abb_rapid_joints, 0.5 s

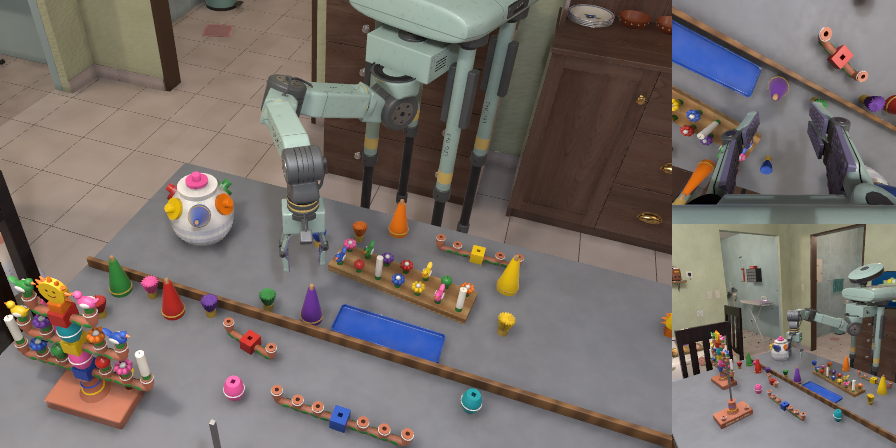R joints 23 109 -86 75 -72 98 9, 789 172 184, 0 1 -100, 71 -70 -1, 63. Torso joints 609. Base. Camera 1468 773 1085, -60 -45 -66, -63 78 3
MoveAbsJ [22.5,109.0,-86.2,74.6,-72.2,97.9,8.7], vmax, fine, tool0;
g_MoveTo 62.8;
Set_torso [608.8];
Set_base [0.0,0.0,0.0];

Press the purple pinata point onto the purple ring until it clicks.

MoveAbsJ [20.9,106.5,-88.7,76.7,-74.0,95.0,11.3], vmax, fine, tool0;
